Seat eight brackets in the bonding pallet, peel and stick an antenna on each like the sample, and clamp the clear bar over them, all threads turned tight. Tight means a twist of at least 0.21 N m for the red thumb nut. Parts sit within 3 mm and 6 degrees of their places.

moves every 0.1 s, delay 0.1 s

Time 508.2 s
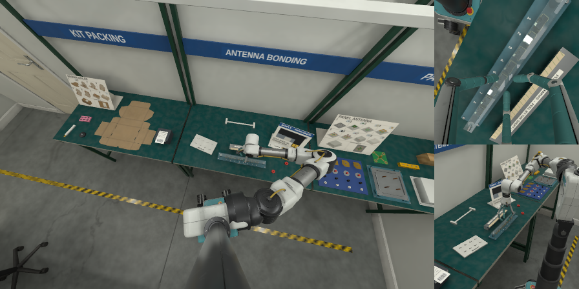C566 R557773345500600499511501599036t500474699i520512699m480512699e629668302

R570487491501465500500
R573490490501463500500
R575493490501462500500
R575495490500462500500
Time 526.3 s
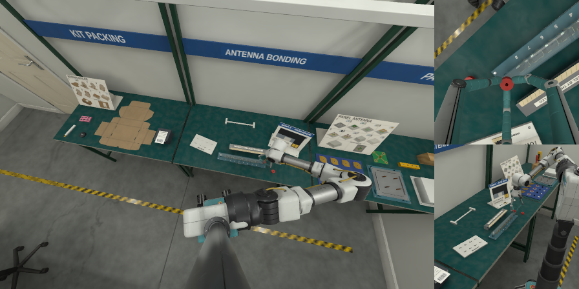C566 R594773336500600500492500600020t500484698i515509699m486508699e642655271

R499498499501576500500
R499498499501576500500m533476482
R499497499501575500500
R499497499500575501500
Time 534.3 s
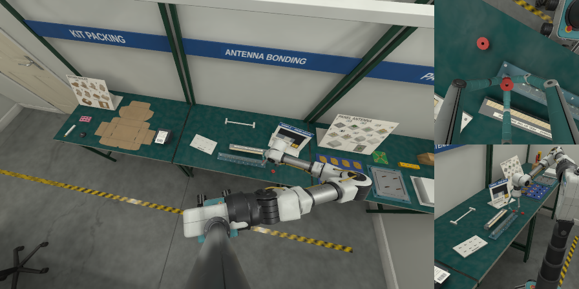C566 R594773335500600500406500535020t500485698i515507699m485509699e641655272

R498497500501576500500i465486484m532478483
R499497500501576500500
R499497500501576500500
R499497500500576500500
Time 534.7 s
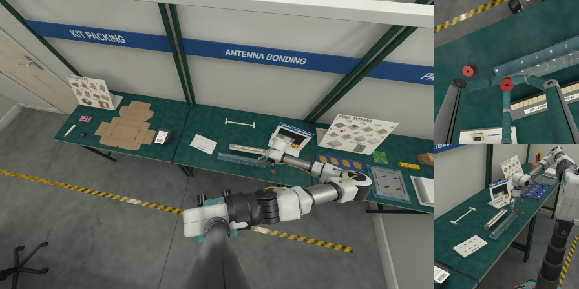C565 R594773335500600500461500592020t500485698i514508699m485509699e641654272

R499497500500576500500
R500497500500576500500
R500497500500576500500
R500497500501576500500
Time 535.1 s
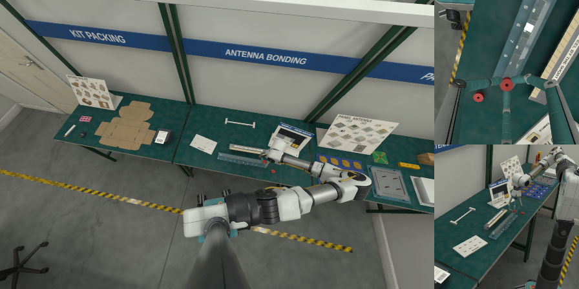C566 R594773335500600500541500591020t500485698i514508699m485509699e642655272

R500497499501576500500
R500497499501576500500
R500497499500576500500
R500497499500572500500
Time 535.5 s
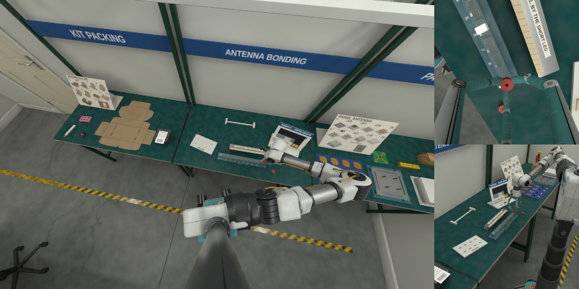C566 R594773336500600501594500533020t500485698i514508699m485508699e642655272

R500497499500553500500
R500497498500531500500
hold
hold
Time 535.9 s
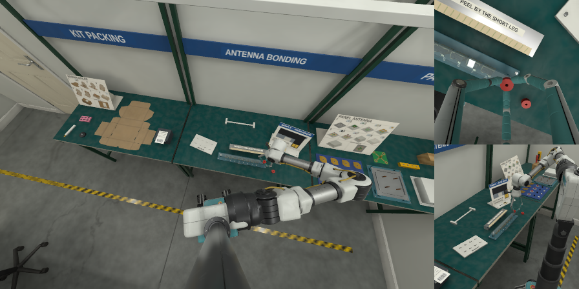C566 R594773336500600500596500471020t500485698i514508699m485508699e642655272

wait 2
Rt500519493i474490489m525484488
Rt500507498i491496497m509494497
Rt500499500i501500500m499500500
Rt500499500i501501500m499501500
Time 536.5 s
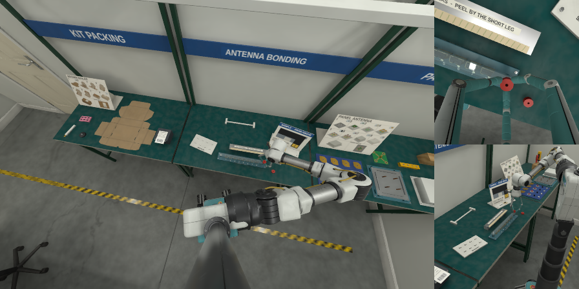C566 R594773336500600500594500467021t500484698i514508699m484509699e642655272

Rt500499500i501501500m499501500
Rt500499500i501501500m499501500
Rt500498500i502502500m497502500
Rt500498499
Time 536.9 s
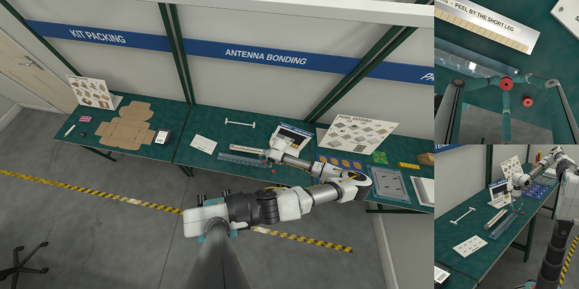C565 R594773336500600500594500467026t500480699i517509699m482510699e642654272

hold
Rt500499500i502501500
R499499499500497500500t500498501
R499499499500478500500
R499499499500456500500
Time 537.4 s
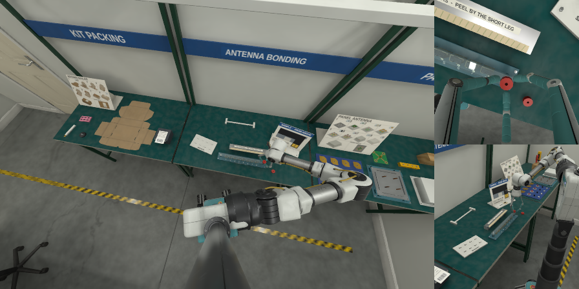C565 R594773336500600500595500468032t500478699i520511699m480511699e642654272

R498499499500438500500t500499500i501500500
R498499499500429500500
R499499499500426500500
R499498499500424500500
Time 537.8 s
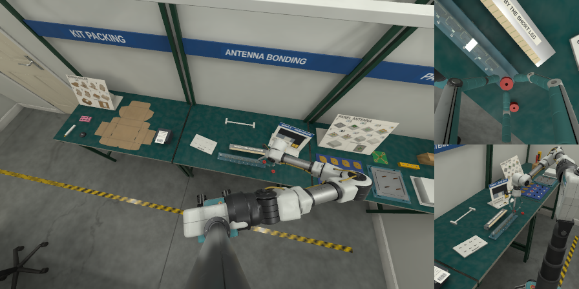C565 R594773336500600500598500521034t500476699i520512699m480511699e642655272

R499498499500424500500
R499498499500424500500
R499499499500424500500
R499499499500424499500
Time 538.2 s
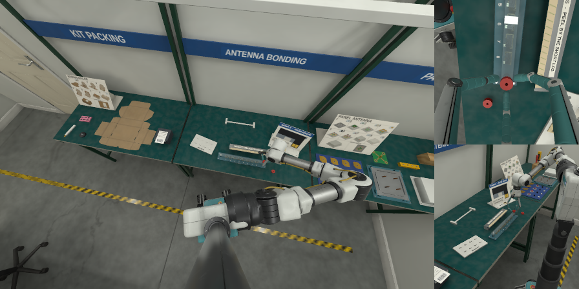C565 R594773336500600500552500585034t500476699i521512699m480511699e642654272

R499499499500424499500
R499499499500424500500
R499499499500424500500
R499499499500425500500
